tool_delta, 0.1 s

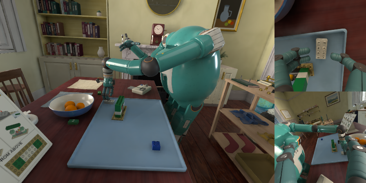R -56 54 1072, 13 11 -98, -95 28 -10, 126, tips 0 -75 146, 12 74 147, -12 74 147. L -172 380 812, 0 100 0, 18 0 98, 48, tips 0 33 129, 12 -32 131, -12 -32 131. Base. Camera 427, 2 37 93, 100 -5 0

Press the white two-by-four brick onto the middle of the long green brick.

R500500500 L500501504500501500501t500500500i500500500m500500500 B500500500
